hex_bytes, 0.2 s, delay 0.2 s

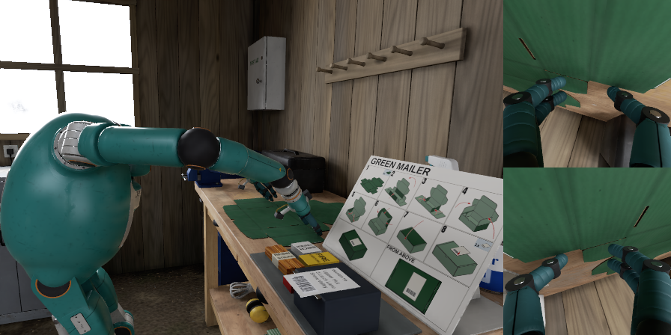R 204 349 1009, 51 76 39, -31 -26 91, 55, tips 0 -36 145, 12 37 147, -12 37 147. L 82 349 1384, 64 77 -1, -29 25 93, 56, tips 0 37 145, 12 -37 147, -12 -37 147. Base. Camera 375, 0 16 99, 100 -1 0

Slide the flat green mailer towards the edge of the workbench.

8EE80675580080080084A8007F27FB8008008008008008008F07FB7507F98057EF83E800800800800800800800800800800800800
